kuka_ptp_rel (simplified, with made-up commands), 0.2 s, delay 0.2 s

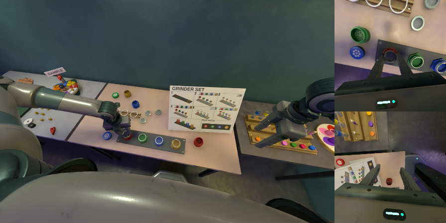R joints 93 75 -94 141 -91 88 -12, 382 -352 1052, 0 0 -100, -98 21 0, 74. L joints 80 64 -122 134 -124 65 -80, 366 326 849, 1 0 -100, 36 -93 0, 46. Torso joints 802. Base. Head 10 55. Camera 125 12 1517, 56 10 -82, 17 -98 0

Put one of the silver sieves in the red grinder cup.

R: PTP_REL {A1 0.00, A2 0.06, A3 0.01, A4 0.07, A5 -0.01, A6 -0.01, A7 0.01}
L: PTP_REL {A1 -0.02, A2 0.02, A3 0.01, A4 0.07, A5 -0.07, A6 0.04, A7 0.06}
L: GRIP(66.3)
